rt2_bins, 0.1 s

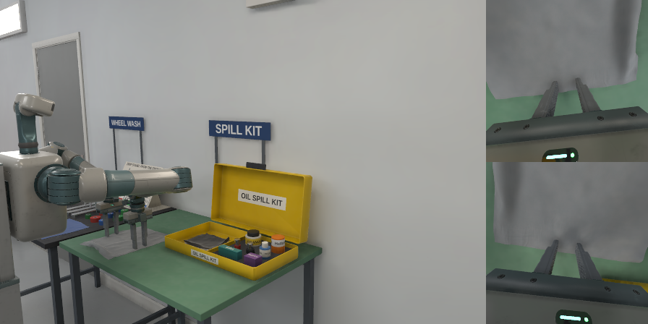R 508 19 17, 0 0 -100, 100 -1 0, 41. L 510 272 18, 0 0 -100, -100 0 0, 41. Base. Camera -503 -1559 697, 73 66 -16, 67 -74 -1

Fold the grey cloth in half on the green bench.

0 128 128 127 128 128 128 173 128 128 127 128 128 128 173 128 128 128
